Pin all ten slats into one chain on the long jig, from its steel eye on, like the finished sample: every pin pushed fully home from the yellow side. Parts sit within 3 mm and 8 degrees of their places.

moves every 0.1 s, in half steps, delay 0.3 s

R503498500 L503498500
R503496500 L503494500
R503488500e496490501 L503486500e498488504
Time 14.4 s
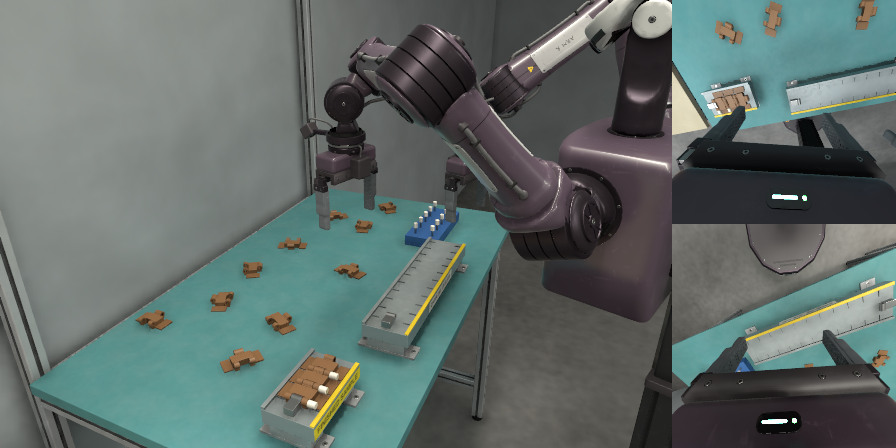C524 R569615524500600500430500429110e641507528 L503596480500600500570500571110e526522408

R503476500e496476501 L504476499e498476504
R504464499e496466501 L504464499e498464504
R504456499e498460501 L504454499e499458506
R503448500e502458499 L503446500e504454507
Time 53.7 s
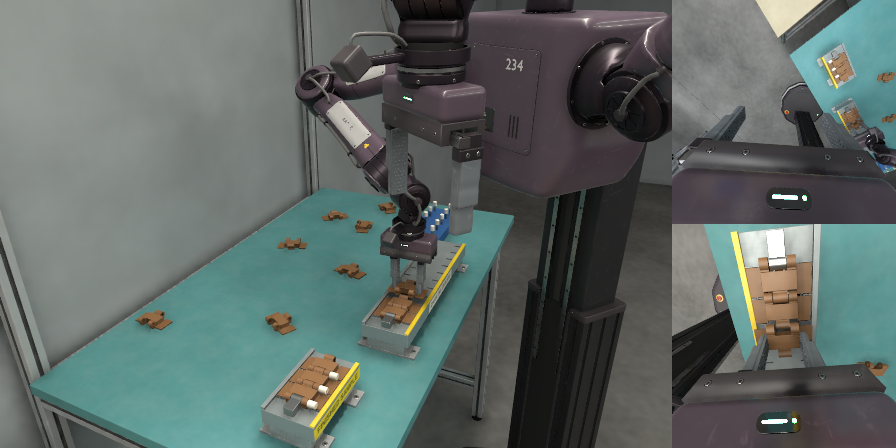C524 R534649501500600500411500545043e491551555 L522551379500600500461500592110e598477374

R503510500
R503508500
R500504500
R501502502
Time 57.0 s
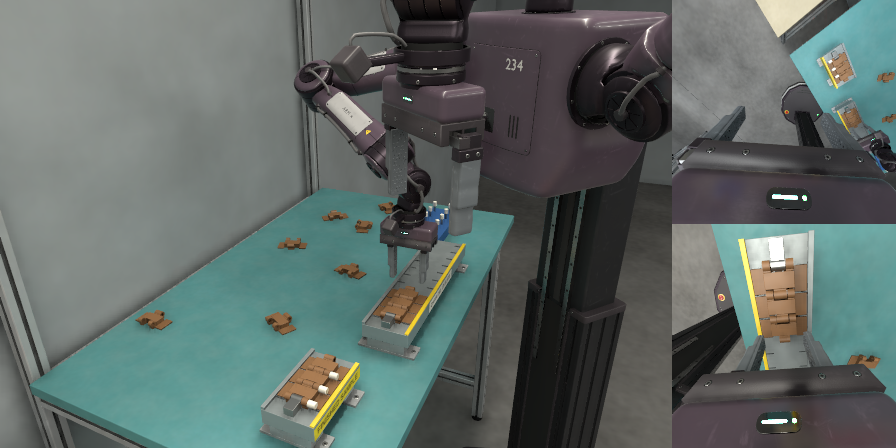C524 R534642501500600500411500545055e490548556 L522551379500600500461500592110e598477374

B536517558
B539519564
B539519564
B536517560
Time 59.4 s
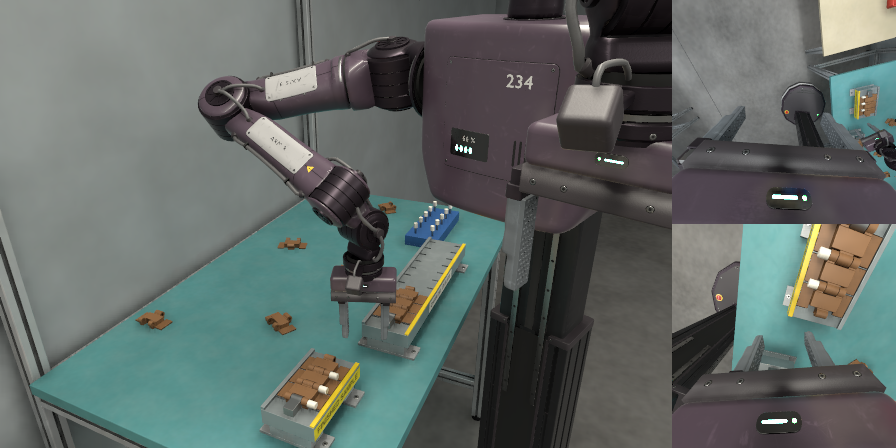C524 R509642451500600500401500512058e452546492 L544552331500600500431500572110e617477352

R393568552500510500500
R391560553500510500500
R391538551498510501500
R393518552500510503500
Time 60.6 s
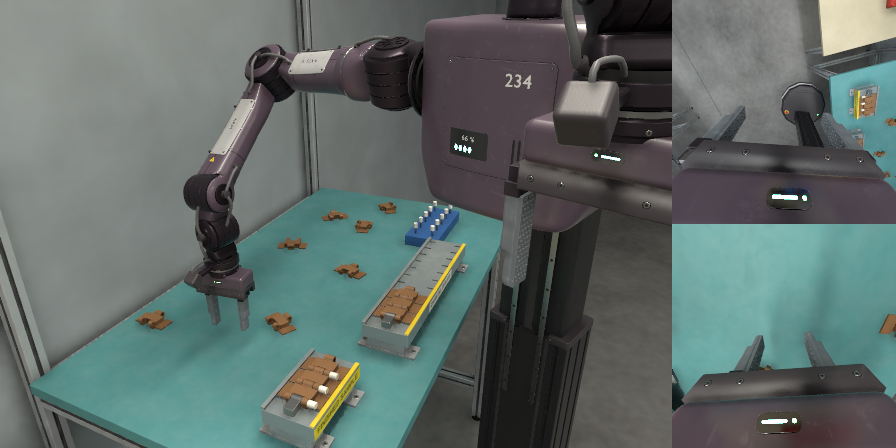C524 R437658487501600500407501536058e468536531 L544551332500600500431500572110e617477352

R395498552500510503500
R398498553501510502500e465518436
R404496548501510502500
R421494536501508502500
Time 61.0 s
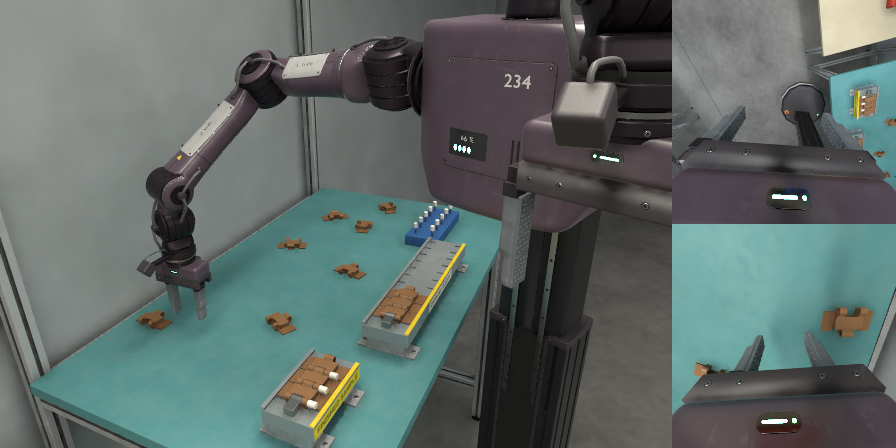C524 R416658497501600499409501542058e464538526 L544551331500600500431500572110e617477352

R448498528501506502500
R470496517
R489496509
hold
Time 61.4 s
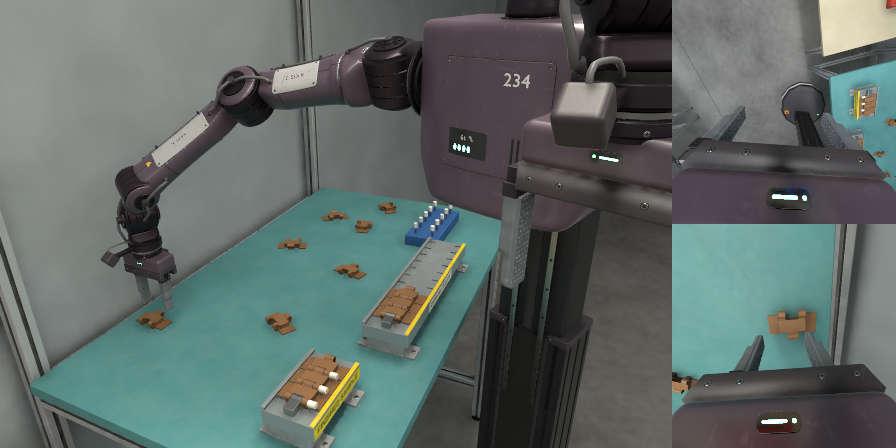C524 R393658508501600500413501549058e457544511 L544551331500600500431500572110e617477352

hold
hold
hold
hold
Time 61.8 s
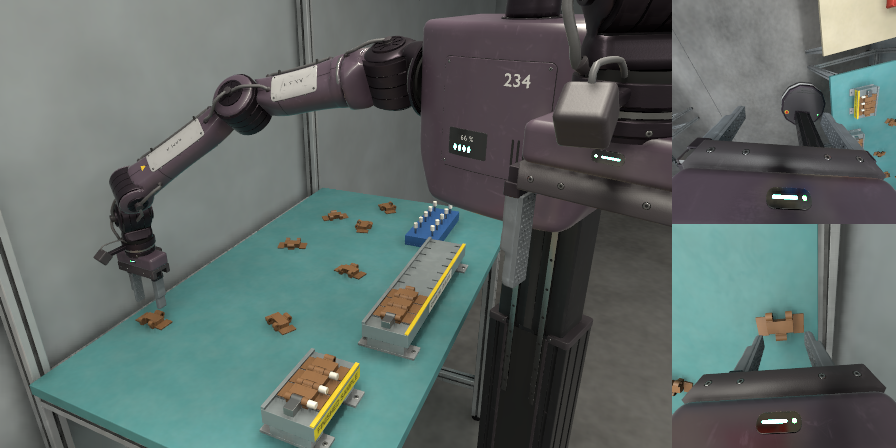C524 R390658509500600500413500550058e456547507 L544551331500600500431500572110e617477352

hold
R507496499
hold
hold
R503496500
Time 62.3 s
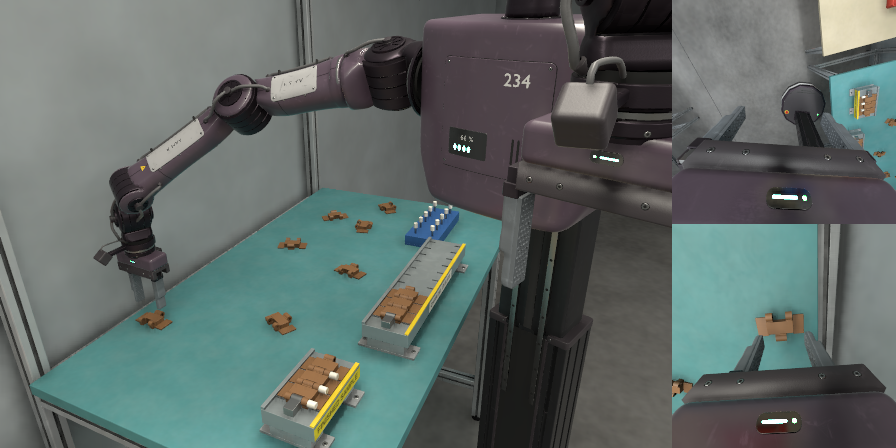C524 R390658509500600500413500550058e456547507 L544551331500600500431500572110e617477352

hold
R504500499
R505514493
R505528488
R504534489
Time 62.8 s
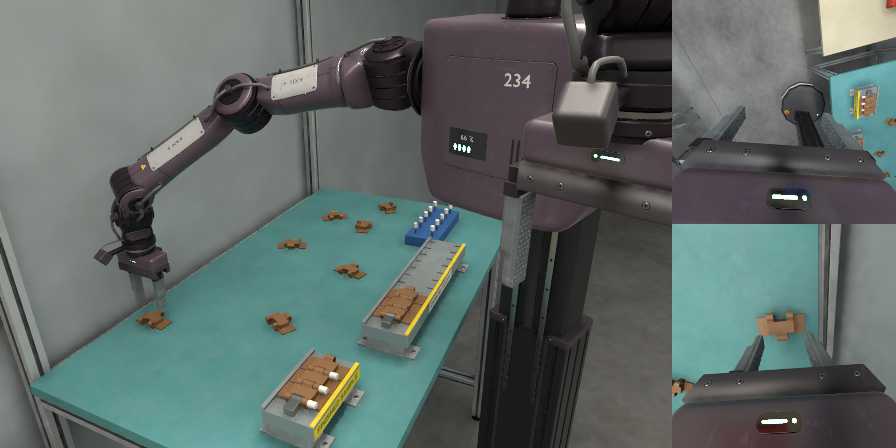C524 R390658509500600500413500550058e456546507 L544551331500600500431500572110e617477352

R503534497
R504524499
R504512499500500500472
R503504500
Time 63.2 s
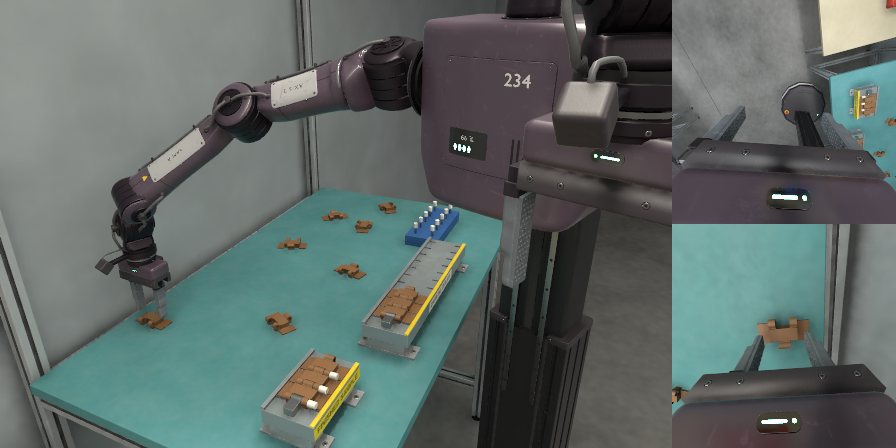C524 R391664507500600500413500550058e456551503 L544551331500600500431500572110e617477352

hold
hold
hold
hold
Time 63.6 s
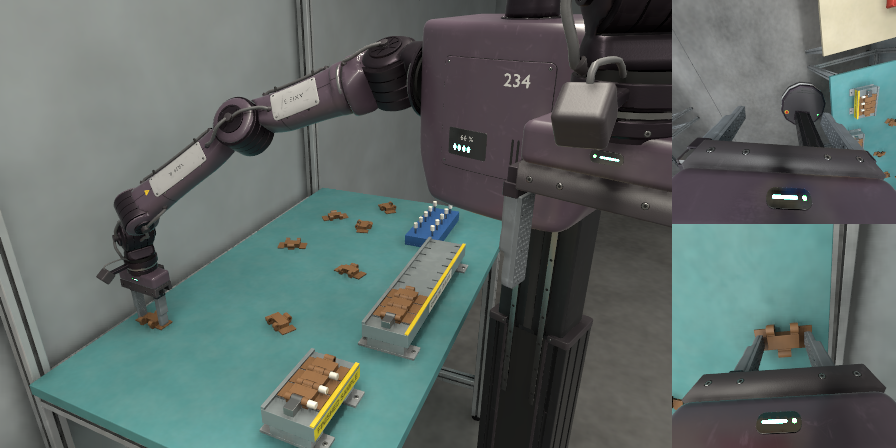C524 R391668507501600500413501550057e456556499 L544551331500600500431500572110e617477352

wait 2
R506488501
R507474499
R510450497
R522426489500498500500
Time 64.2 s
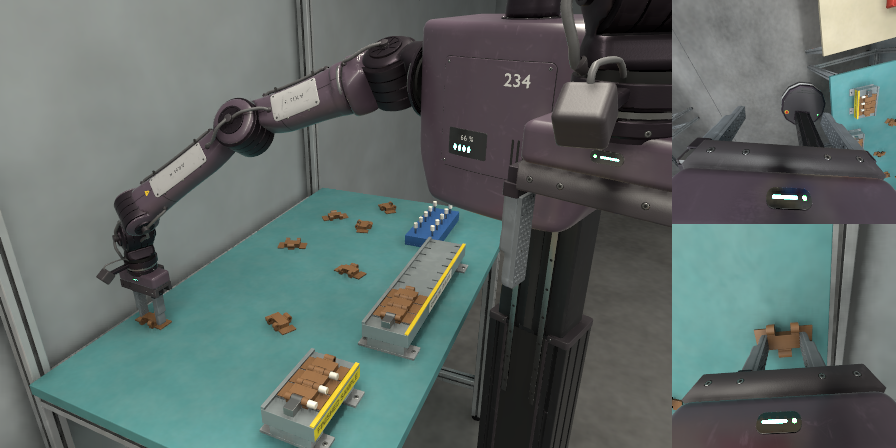C524 R390668507500600500413500550043e456556499 L544551331500600500431500572110e617477352

R545414476500496500500
R568412460500494500500
R586428447500490497500
R597450438500488497500 L504500499
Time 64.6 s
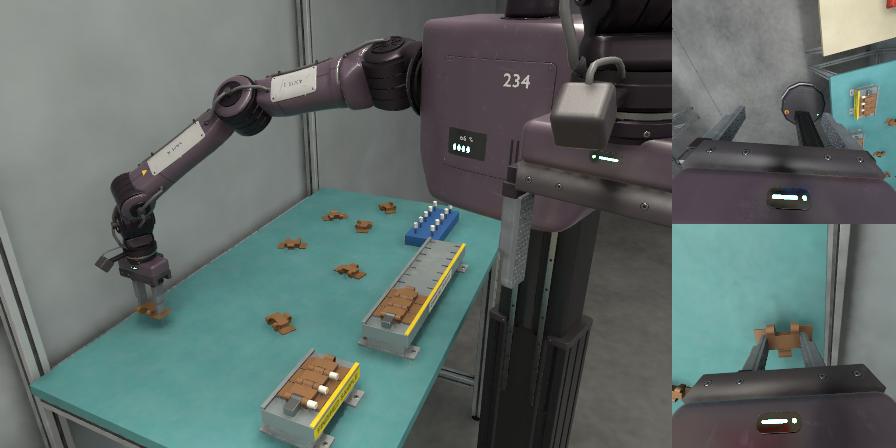C524 R392658506500600500413500549043e456545509 L544551331500600500431500572110e617477352

R603474433500488497500
R606492434499490498500
R604500435500490500500
R604500435500488500500
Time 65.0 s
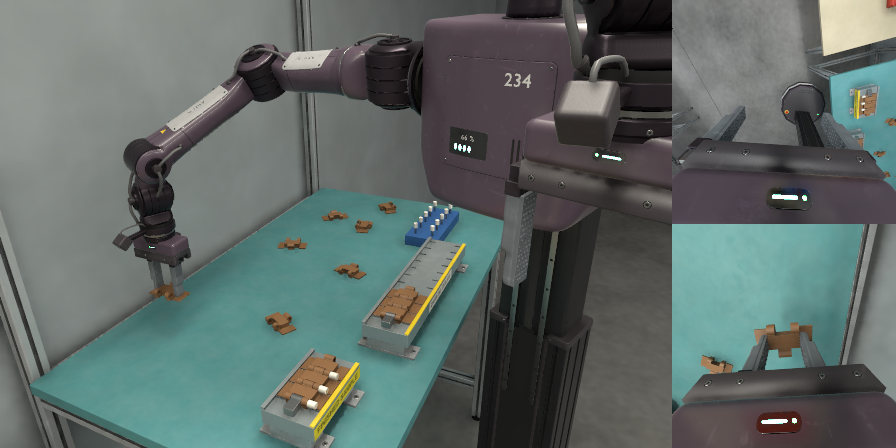C524 R410643495500600500410500543043e465535527 L544551332500600500431500572110e617477352

R604498435499488498500
R606498436500490497500
R606498434502490499500
R604500435500488500500
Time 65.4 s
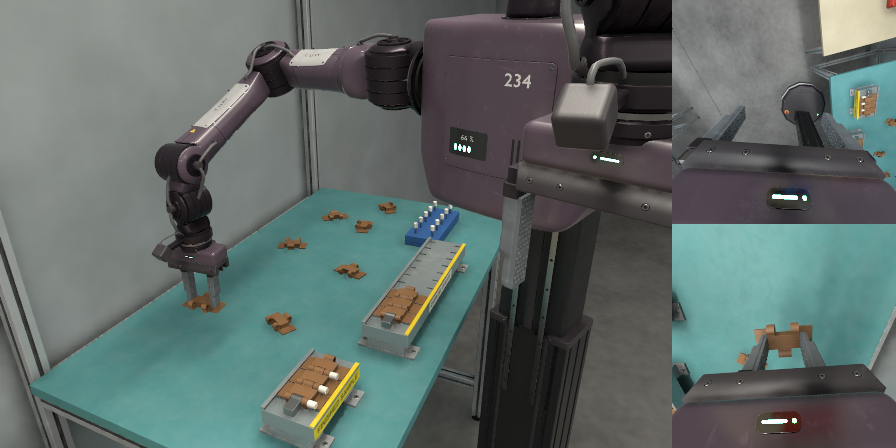C524 R432642480499600500406499535043e469534532 L544552331500600500431500572110e617477352

R603500433499488498500
R603498433499490498500
R603498436500490500500e459514425
R604498438500488500500e456512409
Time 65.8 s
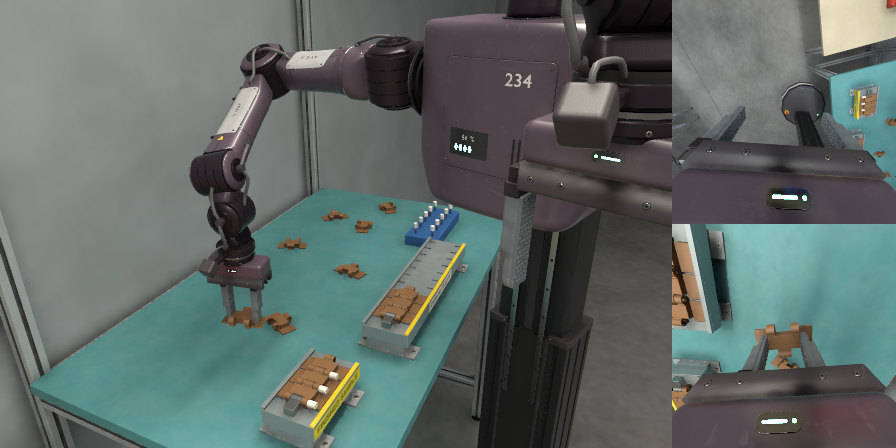C524 R455642465500600501404500527043e465535528 L544551331500600500431500572110e617477352

R603498436500488500500e459518394
R603498436500490500500e468526379
R603498436499490498500e479522367
R597500438499490498500
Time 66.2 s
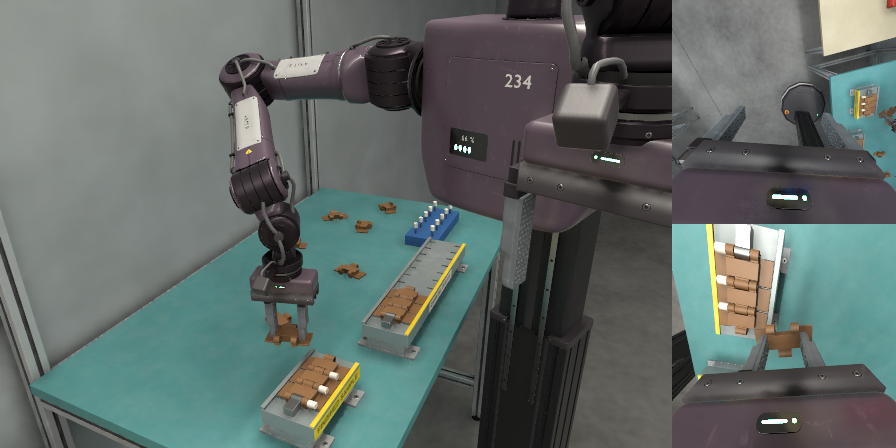C524 R474642452500600500402500520043e457539512 L544552331500600500431500572110e617477352

R585500449500490500500
R569498458500492500500
R544498474
R522498489500498500500
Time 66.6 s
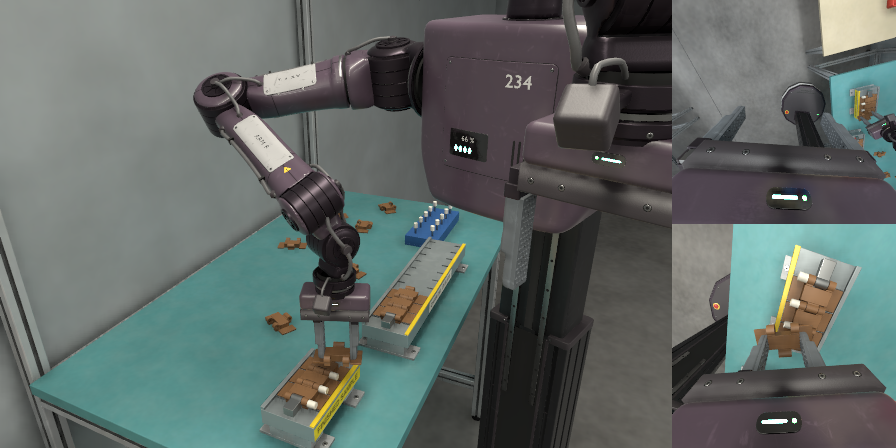C524 R499642435500600500401500510043e451544484 L544552331500600500431500572110e617477352

hold
R501500502
hold
hold
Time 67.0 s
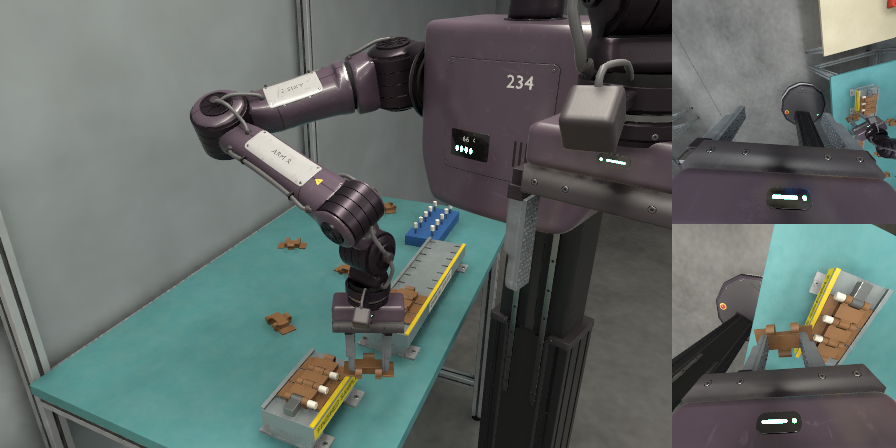C524 R510642428500600500400500506043e454548469 L544552331500600500431500572110e617477352

hold
hold
hold
R499500506
R497500505
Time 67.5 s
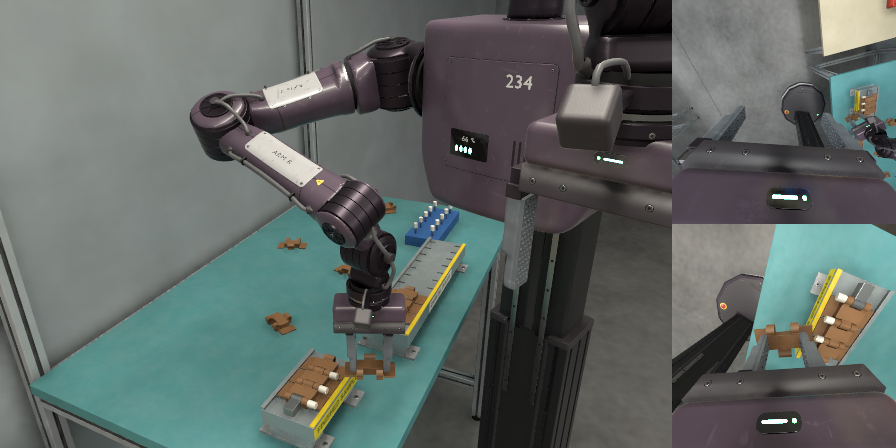C524 R510642428500600500400500506043e454548468 L544552331500600500431500572110e617477352

hold
hold
hold
B498499498
B490495490
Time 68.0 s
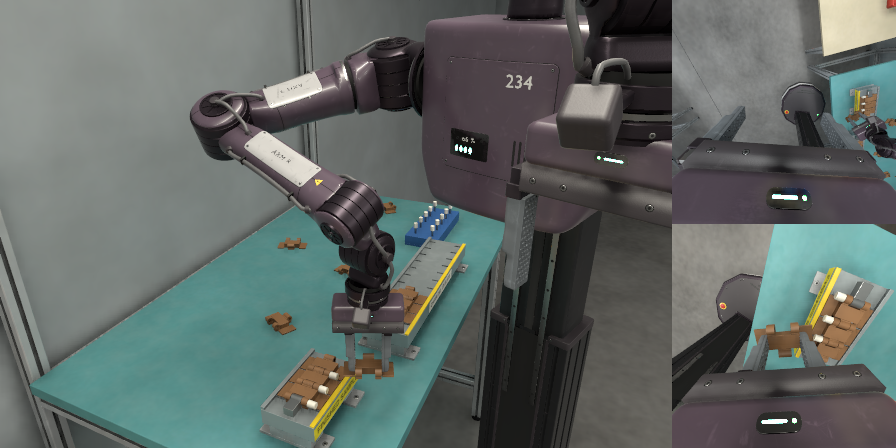C524 R509642429500600500400500506043e454548469 L544552331500600500431500572110e617477352

B479490478
R503498510 B468486467
B458482458
B450478450
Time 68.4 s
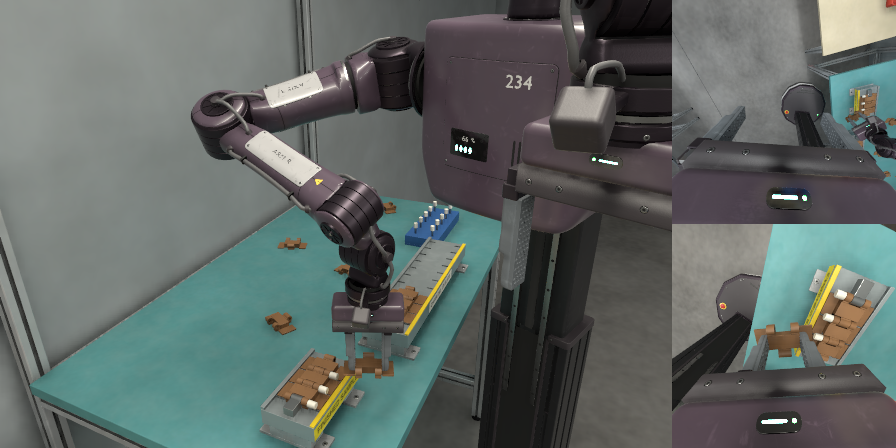C524 R509642430500600501400500508043e454548473 L543552332500600501432499573110e617477354

B445476445
B443476443
B444477443
B448478446
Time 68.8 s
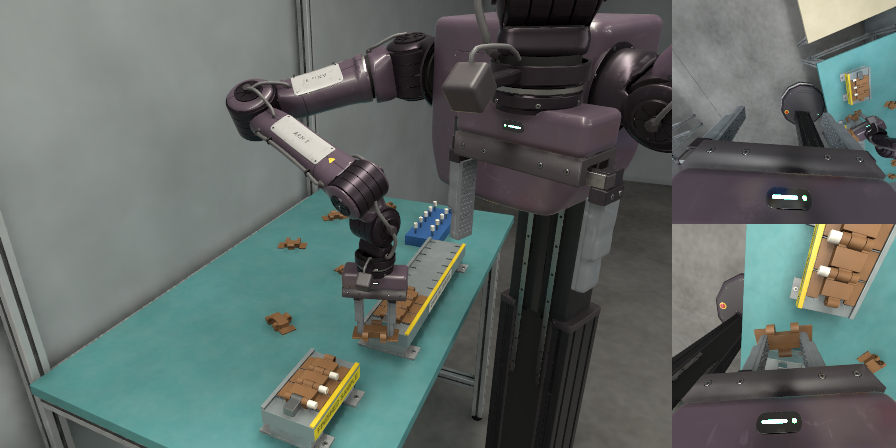C524 R515642458500600500402500520043e465548506 L536551357500600500441500581110e612477367

B453480452
B461483460
B471487470
B482492481
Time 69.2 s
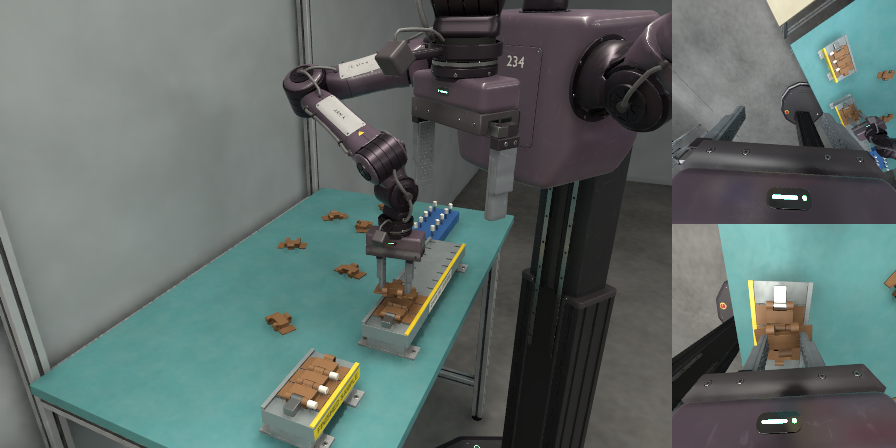C524 R528642493500600500407500537043e487548549 L531551390500600500456500590110e607477387

B493497492
hold
hold
hold
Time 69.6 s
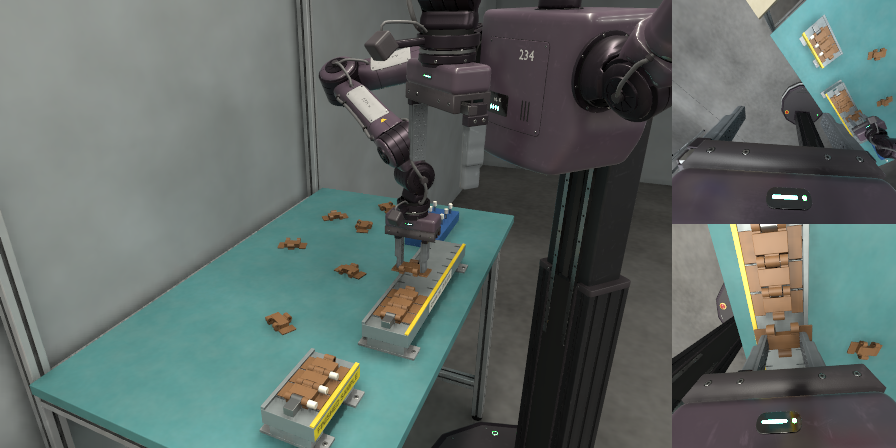C524 R538642512500600500411500546043e503548571 L531551409500600500466500594110e605477398

hold
hold
R505498506
hold
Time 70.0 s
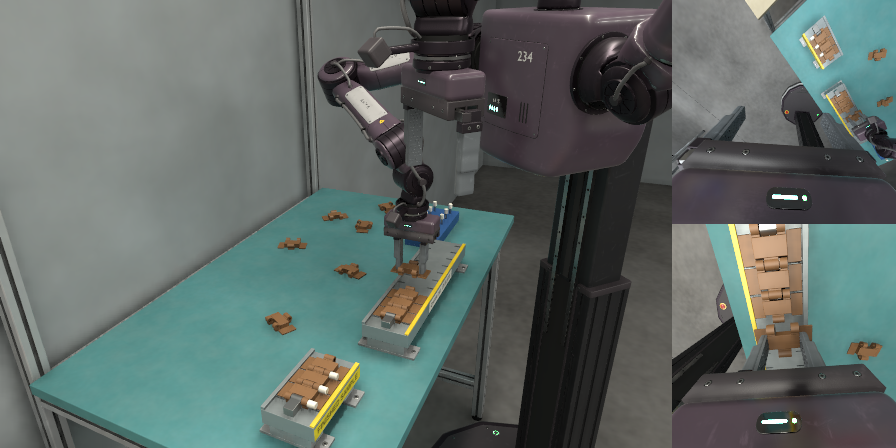C524 R537642510500600501411500546043e503548571 L530552407500600501466500594110e606477398

hold
hold
R502500493
R507500489
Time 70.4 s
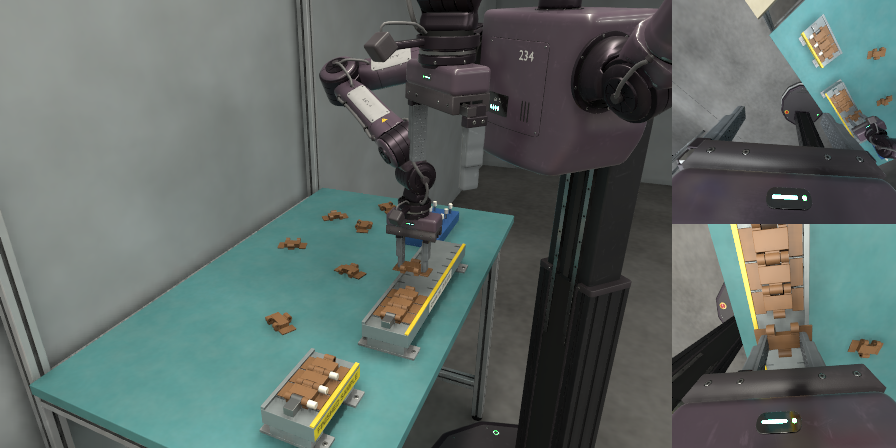C524 R538642512500600500411500546043e503548571 L531551409500600500466500594110e606477398

R506506492
R503514495
R502520499
R501522502
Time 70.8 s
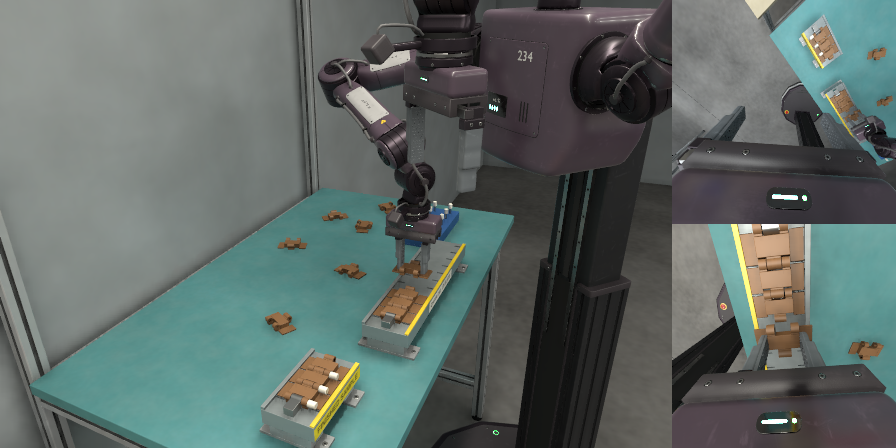C524 R538642510500600500411500546043e503548569 L531552408500600500466500594110e606477398

R501516502
R501508502
hold
hold
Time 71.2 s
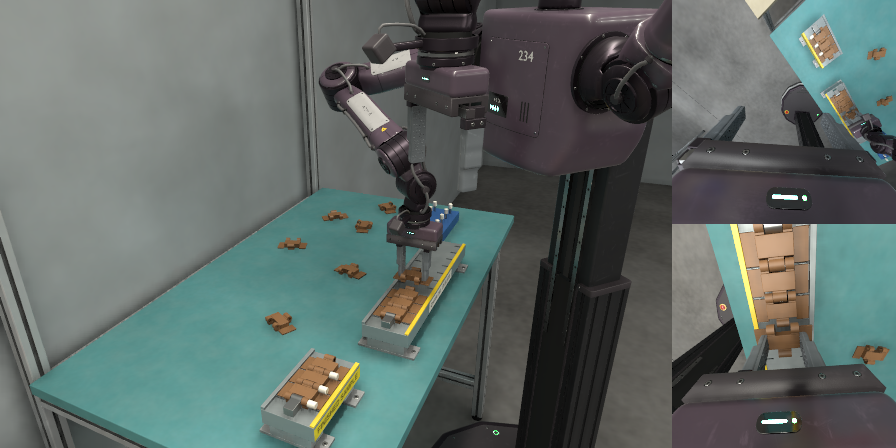C524 R539646509500600500411500546043e503551568 L531552408500600500466500594110e606477398

hold
hold
hold
hold
hold
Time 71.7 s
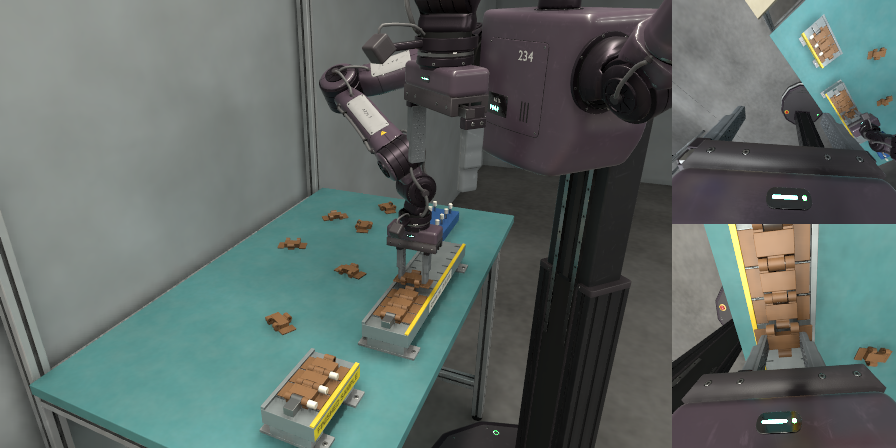C524 R539648509500600500411500546043e504551568 L531552408500600500466500594110e606477398

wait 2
R503500503
R501504504
R501508504
R501510502
R501510502
R501510502
R501510502
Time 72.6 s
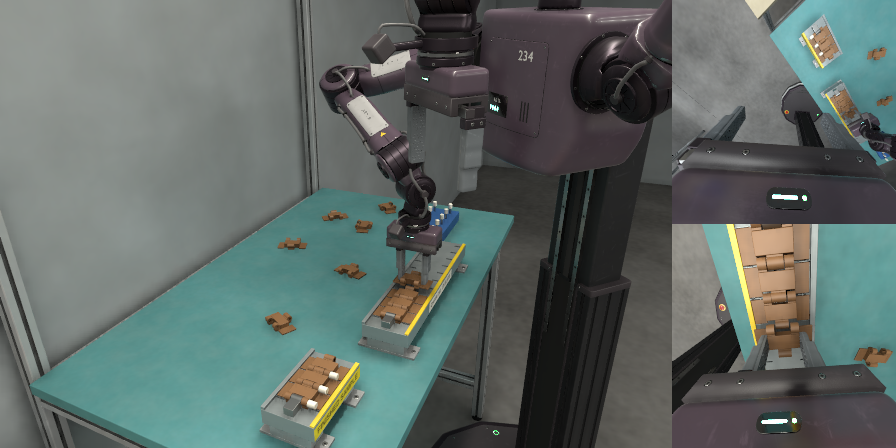C524 R538649510500600500411500546043e504552569 L531552408500600500466500594110e606477398

R503510500
R503510500
R501498502
hold
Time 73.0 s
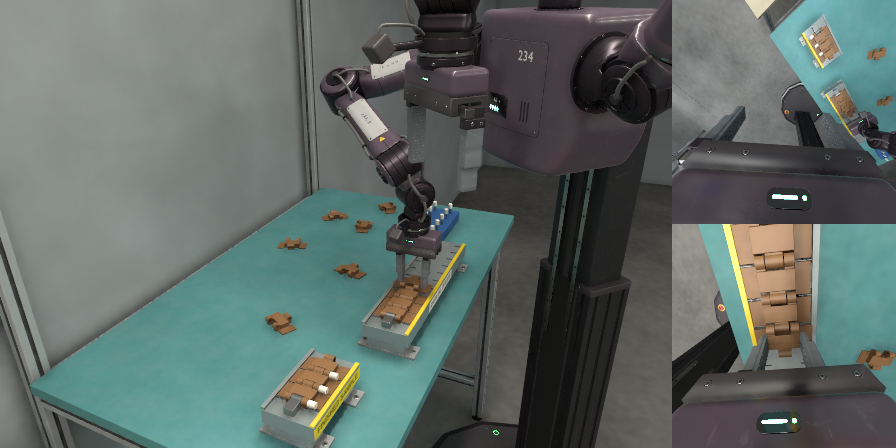C524 R538651510500600500411500546043e504553569 L531552408500600500466500594110e606477398

hold
hold
hold
hold
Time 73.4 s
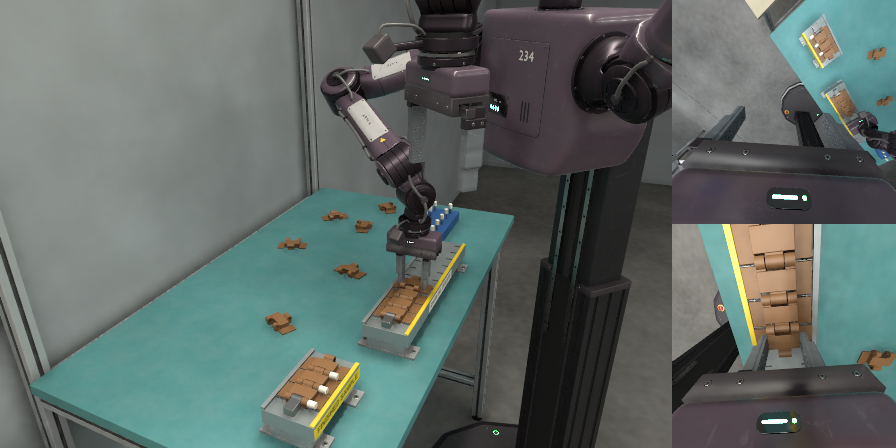C524 R538651509500600500411500546043e504553569 L531552408500600500466500594110e606477398

R504498502
hold
R504496502
R503500503
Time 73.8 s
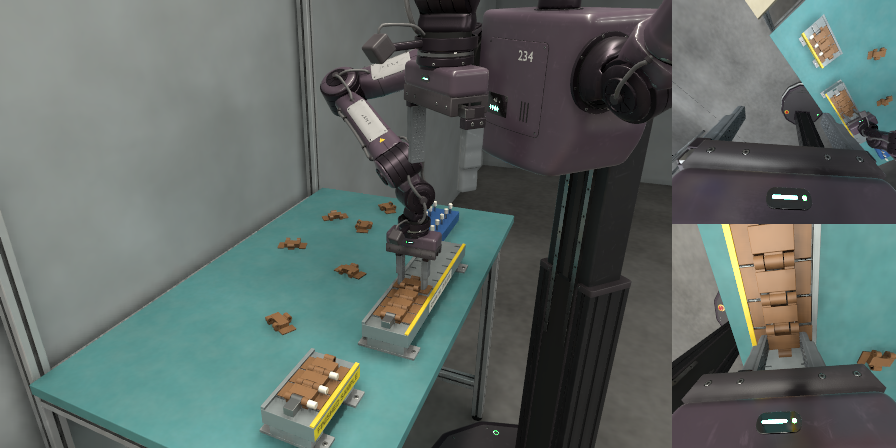C524 R538651510500600500411500546043e504553569 L531552408500600500466500594110e606477398

R501506502
R501510502
R501508502
hold
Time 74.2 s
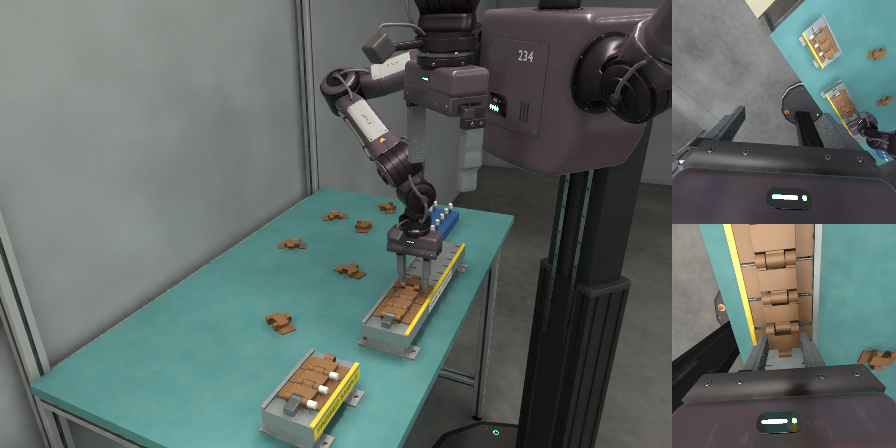C524 R539651510500600500411500546043e504553569 L531552408500600500466500594110e606477398

hold
hold
R501500502500500500512
hold
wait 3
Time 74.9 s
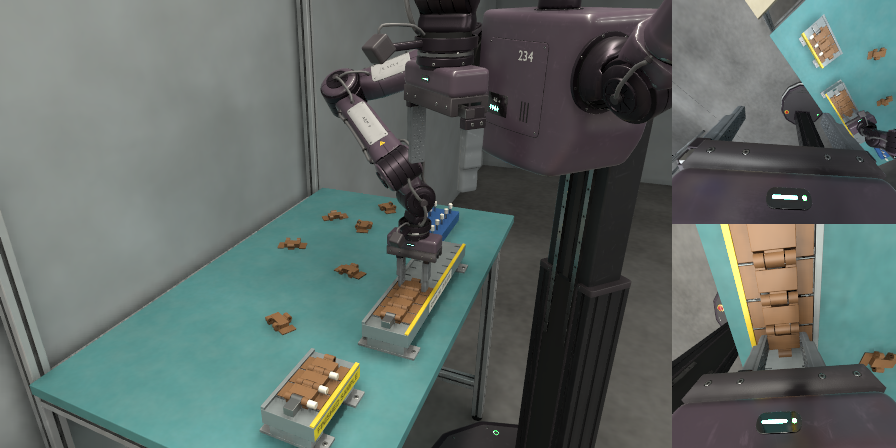C524 R539653510500600500411500546043e504554568 L531552408500600500466500594110e606477398

hold
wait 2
R501486502500500500503
R501474502500500500503
R498472501500500500503
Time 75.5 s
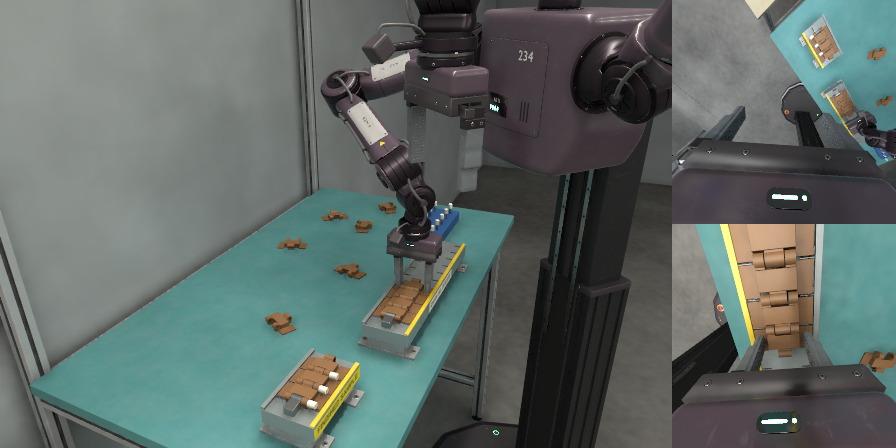C524 R539653510500600500411500546055e504554568 L531552408500600500466500594110e606477398

R488476502500502500500
R465486498500508500500
R441496494500512500500
R413500492500516500500
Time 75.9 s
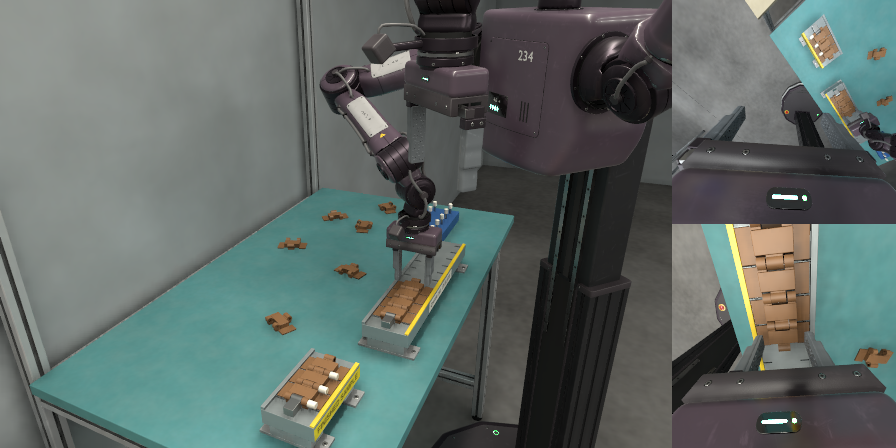C524 R538648510500600500411500546058e504552569 L531552408500600500466500594110e606477398

R393498490498520501500
R386498488498522501500
R383498487500522500500
R383498487500522500500e492486478
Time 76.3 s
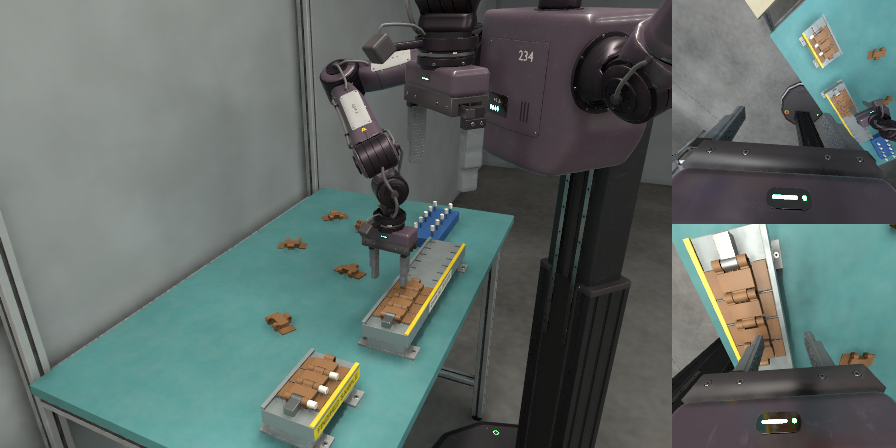C524 R525647508500600500415500553058e504549572 L531552408500600500466500594110e606477398

R382500486498524501500
R382504489498524501500
R387514489500522500500
R397538489501520502500
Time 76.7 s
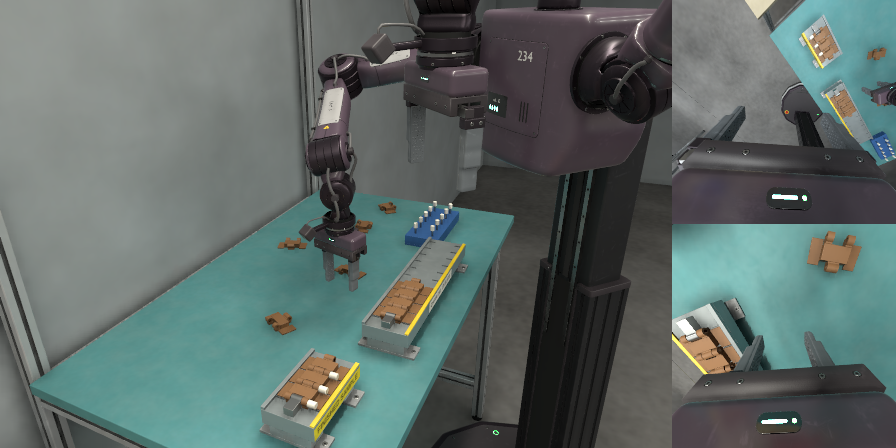C524 R495647505500600500428500569058e503546572 L531552408500600500466500594110e606477398

R411556490500516503500
R439542496500512503500
R466518500500508503500
R487504500
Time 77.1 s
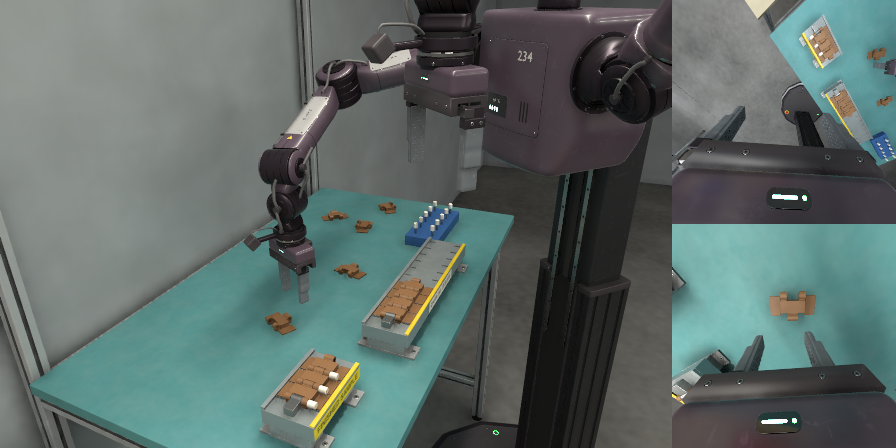C524 R471654502501600500440500580058e502548562 L531552408500600500466500594110e606477398

R498500501
hold
hold
hold
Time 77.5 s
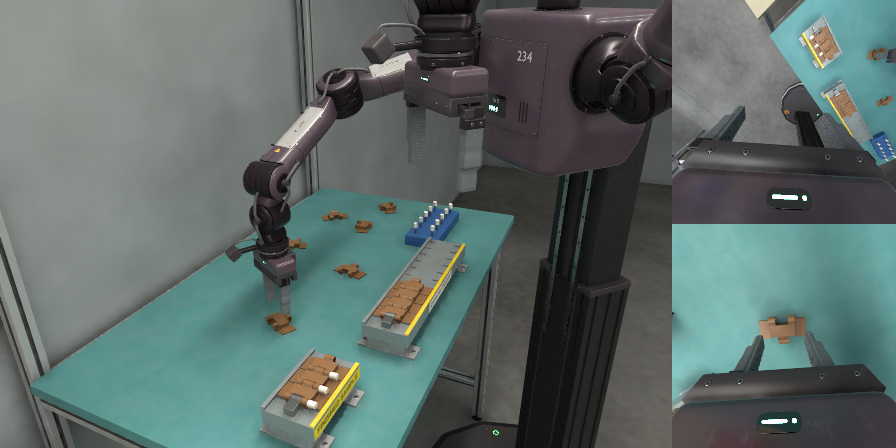C524 R463658502500600500444500583058e502551554 L531552408500600500466500594110e606477398

R503504500
R504510502
R504522502
R504532502
